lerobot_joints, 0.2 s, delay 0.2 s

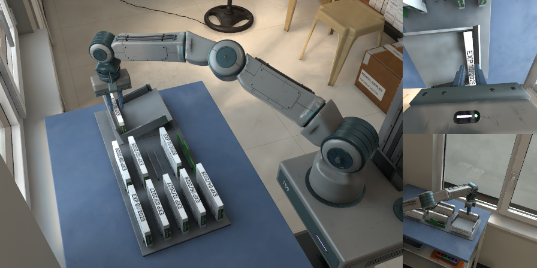R joints -123 -69 -128 39 -48 85 60, 579 -478 102, 0 -1 -100, 100 5 0, 22. Torso joints 523. Base. Camera 648 541 976, -23 -66 -71, -94 34 0
{"j1.pos": -122.5, "j2.pos": -68.7, "j3.pos": -127.9, "j4.pos": 39.5, "j5.pos": -48.3, "j6.pos": 84.9, "j7.pos": 60.2, "grip.pos": 20, "t1.pos": 523.4, "forward.pos": 0.0, "left.pos": 0.0, "turn_left.pos": 0.0}

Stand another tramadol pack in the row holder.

{"j1.pos": -115.7, "j2.pos": -58.8, "j3.pos": -124.8, "j4.pos": 60.2, "j5.pos": -46.2, "j6.pos": 80.3, "j7.pos": 69.4, "grip.pos": 20, "t1.pos": 523.4, "forward.pos": 0.0, "left.pos": 0.0, "turn_left.pos": 0.0}
